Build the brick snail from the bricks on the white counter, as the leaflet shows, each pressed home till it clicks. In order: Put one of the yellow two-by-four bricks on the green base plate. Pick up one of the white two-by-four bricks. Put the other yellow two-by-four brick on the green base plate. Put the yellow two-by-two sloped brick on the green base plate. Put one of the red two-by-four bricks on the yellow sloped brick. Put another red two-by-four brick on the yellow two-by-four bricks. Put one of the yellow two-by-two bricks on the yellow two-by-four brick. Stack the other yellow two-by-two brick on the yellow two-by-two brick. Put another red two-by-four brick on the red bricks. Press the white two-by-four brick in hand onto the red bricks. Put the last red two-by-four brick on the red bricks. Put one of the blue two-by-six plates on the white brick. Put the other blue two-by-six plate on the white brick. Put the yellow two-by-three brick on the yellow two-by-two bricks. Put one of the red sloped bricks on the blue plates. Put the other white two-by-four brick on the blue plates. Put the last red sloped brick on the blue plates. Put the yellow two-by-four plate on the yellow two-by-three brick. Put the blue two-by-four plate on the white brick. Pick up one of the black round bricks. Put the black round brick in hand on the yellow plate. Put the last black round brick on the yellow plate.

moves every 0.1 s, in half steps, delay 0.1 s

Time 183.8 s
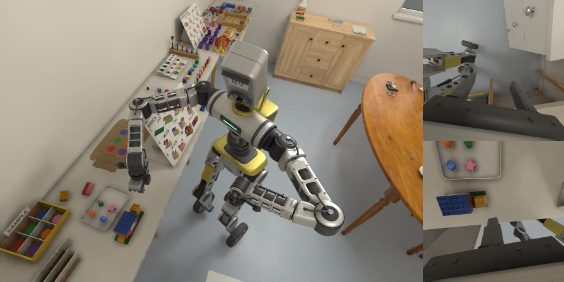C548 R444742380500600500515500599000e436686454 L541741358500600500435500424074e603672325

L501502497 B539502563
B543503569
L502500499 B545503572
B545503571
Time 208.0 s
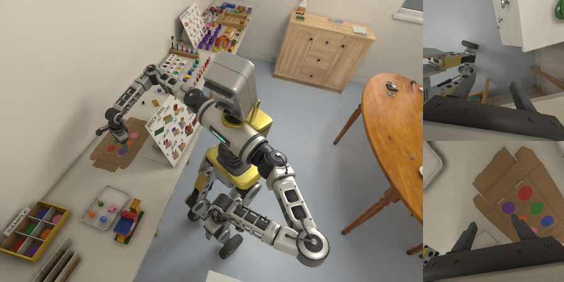C548 R404755457500600500433500574074e444677513 L523741342500600500429500430074e582672303

L502500499 B500500491
B506500484
B512500467
R498502501 B518499450
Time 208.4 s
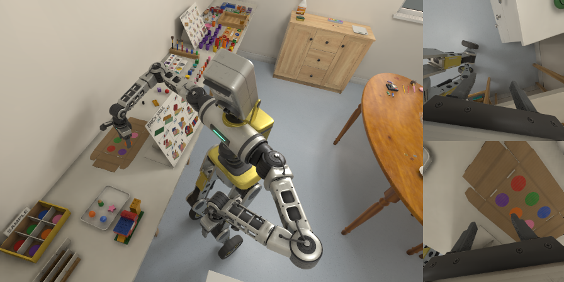C548 R406755463500600500437500577074e449678517 L520741343500600500425500434074e577672301

R500502503 B521499442
B520499441
B517499448
B513499462
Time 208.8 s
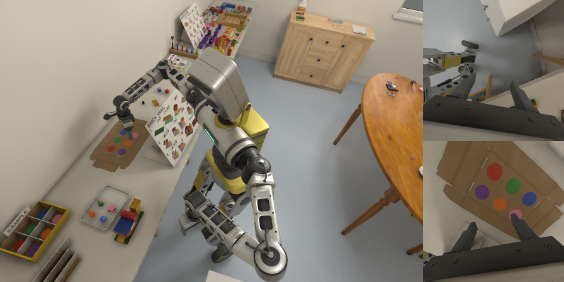C548 R407755481500600500450500587074e458677527 L499742343500600500415500447074e549672293

B507500481
R500498497
hold
hold
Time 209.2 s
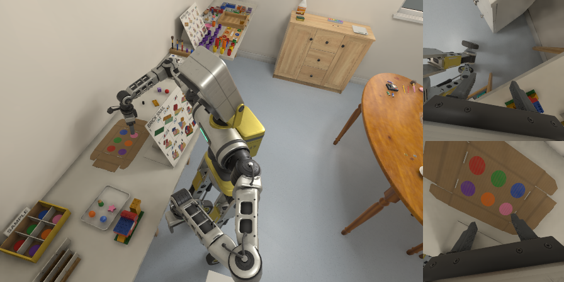C548 R408755489500600500457500590074e462677531 L490742344500600500412500453074e536672291

L500500500
hold
hold
R509502515500508500505
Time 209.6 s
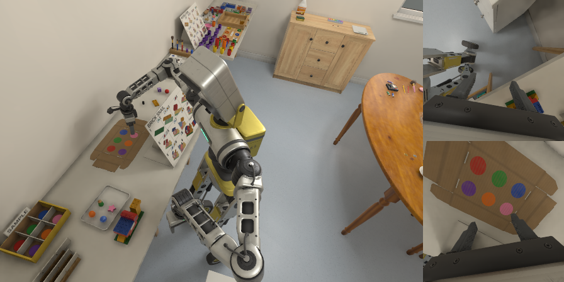C548 R408755488500600500456500590074e462678531 L491742344500600500412500453074e537672291

R517504534501516498500
R531506561501526498500
R543508581500536500500
R552508595496542499500
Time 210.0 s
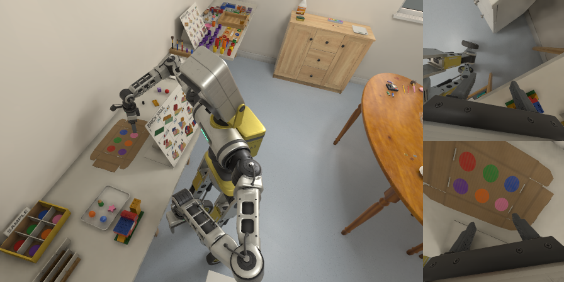C548 R412756495500600501467500594079e467674533 L491742344500600500412500453074e537672291

R555508600491542498500
R556510606488540496500
R556510606489538494500e558468511
R558512607499538492500
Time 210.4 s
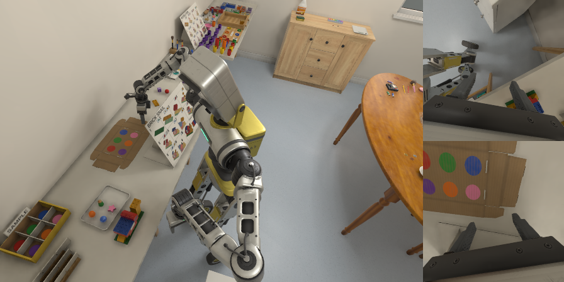C548 R423758517501600495497506600079e481664538 L491742344500600500412500453074e537672291

R559512609507538488500
R560514611517542485500
R558514613522544485500
R560512611524548486500
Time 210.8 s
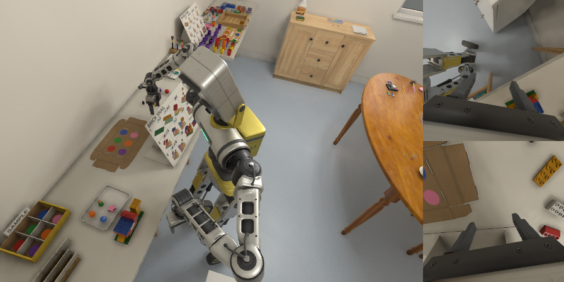C548 R436760541508600497528501596079e488660539 L491742344500600500412500453074e537672291

R560512611522554492500e504500501
R558514607513558500500e510508503
R554518602502558507500e509518505
R545522587497548513500e511526506
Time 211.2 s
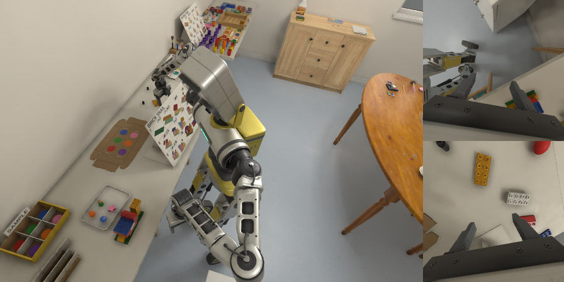C548 R449763565515599506563486577079e489660539 L491741344500600500412500453074e537672291

R535526569495536519500
R522526543498522519500
R513524523499508514500
R505518509501502508500
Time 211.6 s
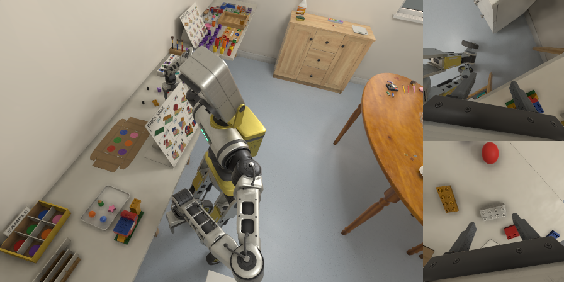C548 R457769580504600500583497556079e491666540 L491741344500600500412500453074e537672291

R500510503500500503500
R498506499
hold
R500500500
